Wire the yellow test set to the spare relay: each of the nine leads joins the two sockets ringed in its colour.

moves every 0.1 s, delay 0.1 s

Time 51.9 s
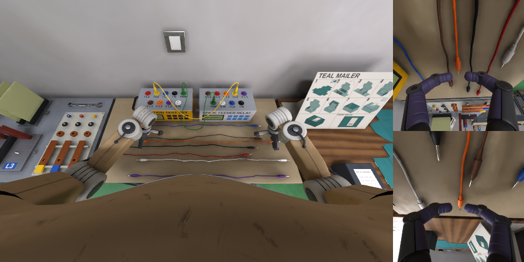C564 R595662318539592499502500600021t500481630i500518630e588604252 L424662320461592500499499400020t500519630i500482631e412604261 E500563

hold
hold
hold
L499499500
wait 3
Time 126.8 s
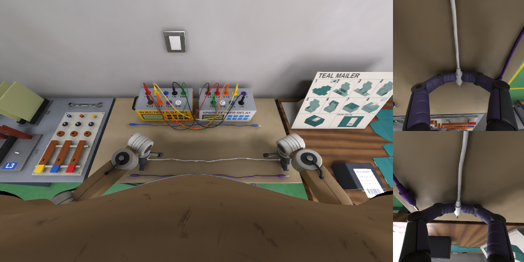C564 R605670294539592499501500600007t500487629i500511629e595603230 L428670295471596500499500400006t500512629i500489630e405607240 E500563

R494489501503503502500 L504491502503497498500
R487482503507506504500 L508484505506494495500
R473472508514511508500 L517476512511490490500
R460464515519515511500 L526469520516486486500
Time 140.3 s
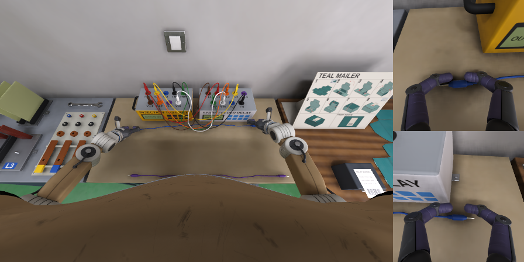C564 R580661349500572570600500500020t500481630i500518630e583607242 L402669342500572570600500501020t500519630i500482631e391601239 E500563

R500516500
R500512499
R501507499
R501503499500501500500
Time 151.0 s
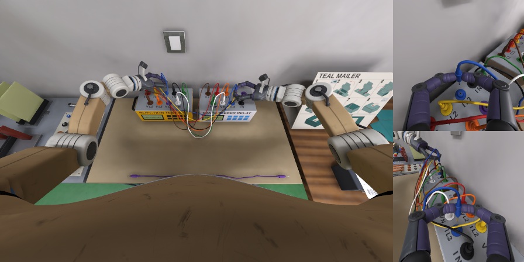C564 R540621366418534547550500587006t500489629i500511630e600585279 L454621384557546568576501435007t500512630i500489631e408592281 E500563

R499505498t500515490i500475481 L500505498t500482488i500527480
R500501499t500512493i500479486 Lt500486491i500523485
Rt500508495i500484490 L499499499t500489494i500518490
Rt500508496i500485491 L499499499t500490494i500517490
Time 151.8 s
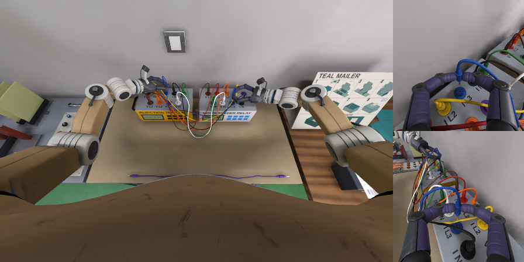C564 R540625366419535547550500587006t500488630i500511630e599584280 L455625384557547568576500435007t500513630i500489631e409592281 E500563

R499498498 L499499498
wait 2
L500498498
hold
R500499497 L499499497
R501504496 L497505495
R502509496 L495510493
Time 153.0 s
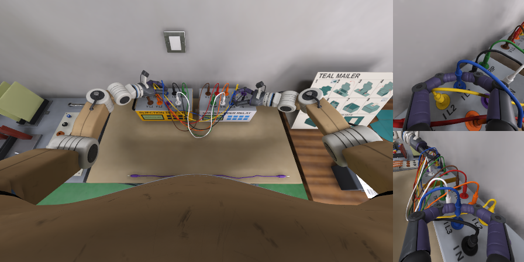C564 R541629365419535547550500587006t500488630i500511630e598585281 L453630382557547568576500435007t500513630i500489631e409593279 E500563

R499504498 L499506498
R499504498t500510494 L499505498t500488493i500518488
Rt500511494i500483490 Lt500486491i500521485
Rt500513492i500480487 L499502498t500484490i500524483
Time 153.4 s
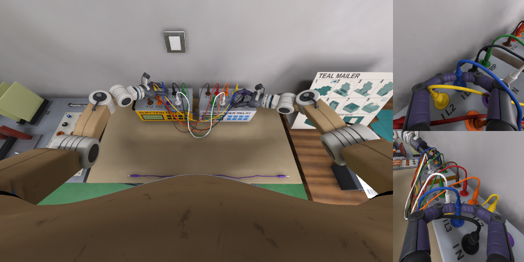C564 R541632366419534547550500587006t500488630i500511630e597585282 L453632382556547568577501436007t500513630i500489631e409593280 E500563

Rt500515491i500478485 Lt500483488i500527480
Rt500516489i500475482 Lt500481486i500529477
R499502498t500519486i500471477 L499502498t500479485i500531474
R500504497t500520486i500470476 L499504497
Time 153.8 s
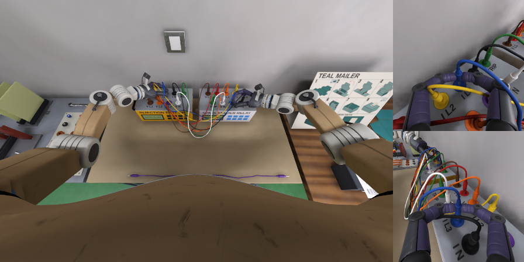C564 R541632366419534547550500587006t500488629i500511630e597584282 L453632383556547568577501436006t500512630i500489631e409593280 E500563

R500506497 L498507497
R500507498500501500500 L498511497
R500509498 L498513497
R500511497 L498513497
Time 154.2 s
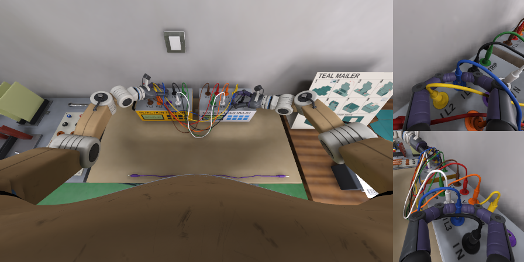C564 R541633366419534547550500587006t500489630i500511630e596584283 L453634383556547568577501436006t500512630i500489631e409593281 E500563

R500513497 L498515497
R499511498 L497516497
R500512498 L497517496
hold
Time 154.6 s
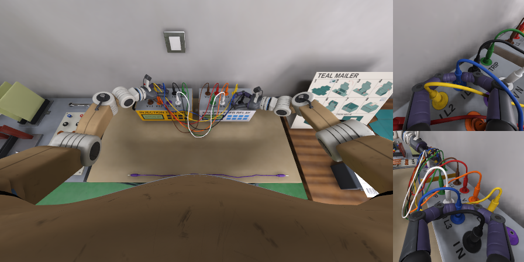C564 R541635367419533548550499586006t500489629i500511630e594584286 L453635384556547568577501436006t500512630i500489631e410592283 E500563

R500512498
hold
hold
R500507498 L497509496
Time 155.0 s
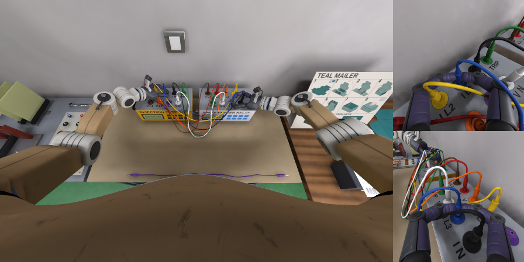C564 R541635367418533548550499586006t500489629i500511630e594583287 L453636385555548568577502436006t500512630i500489631e410592284 E500563

R500503498 L497504496
R500500498 L497500496
R500497498 L497497496
hold
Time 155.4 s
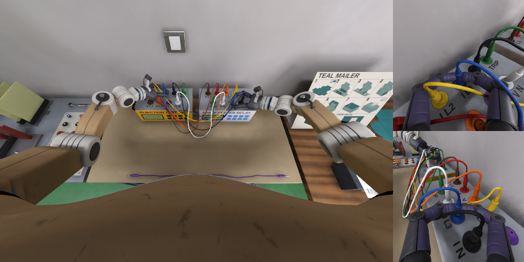C564 R541635366419534547550500586006t500489629i500511630e595584284 L453635383555549567577501436006t500512630i500489631e410592281 E500563

hold
hold
hold
hold
L497498497
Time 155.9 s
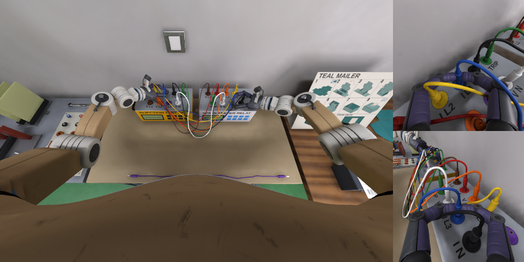C564 R541635365419534547550500586006t500489630i500511631e596585282 L453635382556548567577501436006t500512630i500489632e410593280 E500563

hold
L499498498500500500500
hold
hold
hold
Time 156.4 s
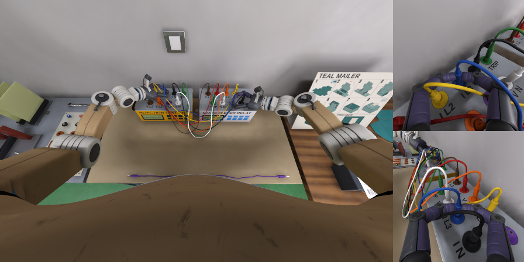C564 R542635365419534547550500586006t500489630i500511631e596585282 L453635382555549567577501436006t500512630i500489632e410593280 E500563

L500498498500500500500
hold
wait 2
L500498498500500500500
hold
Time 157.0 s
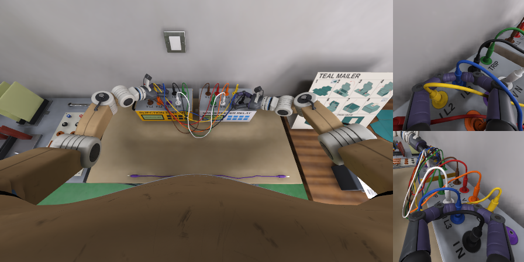C564 R542635365419534547550500586006t500489630i500511631e596585282 L453635382555550567577501436006t500512630i500489632e410593280 E500563

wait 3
Rt500518487i500472478 Lt500482486i500529476
Rt500508493i500484489 Lt500491493i500517488
Rt500497499i500501498 Lt500503498i500500497
Rt500493501i500507500 Lt500507500i500493499
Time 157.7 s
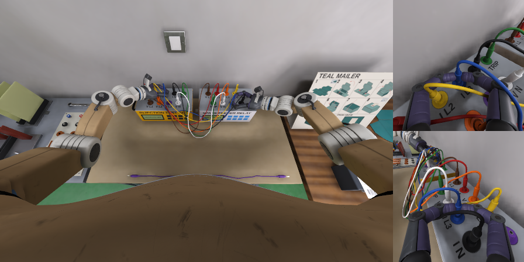C564 R542635365419534547550500586006t500488630i500511630e596585282 L453635382555550567577501436006t500512630i500489631e410593280 E500563

Rt500493501i500509500 Lt500508500i500492499
Rt500494501i500508501 Lt500507501i500492500
Rt500498500i500503500 Li500496500
Li500499500
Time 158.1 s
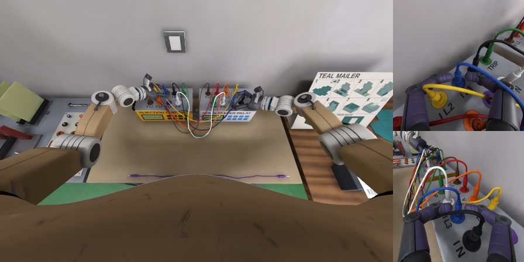C564 R542635365419535547550500586022t500480630i500519630e596585282 L454635382555550567577501436023t500520630i500481630e410593280 E500563

Rt500501500i500499500 L499499499i500501500
hold
R499497498 L498497498501500499500t500499500i500502501
R499495498 L497495497503501497500
R501490497501499499500 L496489495t500498500
R503482495 L496479494503501500500
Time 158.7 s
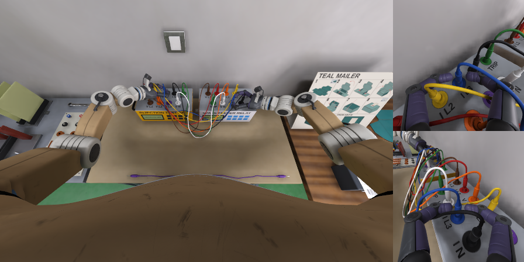C564 R542634365419534547550500586021t500481630i500518630e596585282 L453634382556549567577500436022t500521630i500482631e410593280 E500563

R508471491505497494500 L496465492505502505500t500498500
R515459485511493487500 L497450489509504511500
R521458480515491481500 L498448484512505517500i500499500
R524466475517490478500 L499457481513505520500
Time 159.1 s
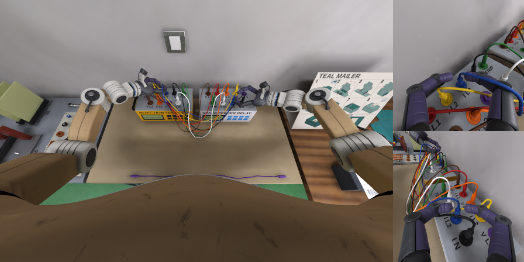C564 R545624362420539546546489588021t500481630i500518630e604585275 L452622379554548569575510435020t500519631i500482631e407595275 E500563

R525478471517491477500 L501466477513505521500t500498496
R527487465517493476500 L502476470511504522500t500496494
R528497460516496475500 L501483462509503522500t500493490
R529504455515498474500 L500491454507502522500t500491488
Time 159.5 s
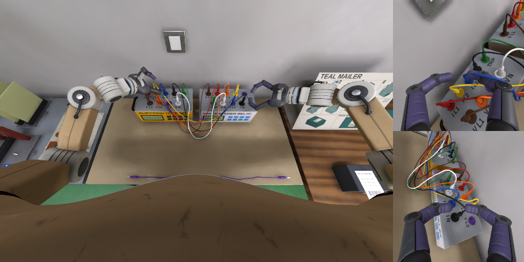C564 R555615352428551547529460587021t500481630i500518630e619579261 L451614372544552574565539435026t500525637i500482631e402597267 E500563

R530512451513500473500 L497501447503501524500t500490486
R530519448510503472500 L494512441498500524500t500490485
R528524447506506473500 L490521438494499523500t500494490
R527528449503508475500 L486532443490499523500t500502503
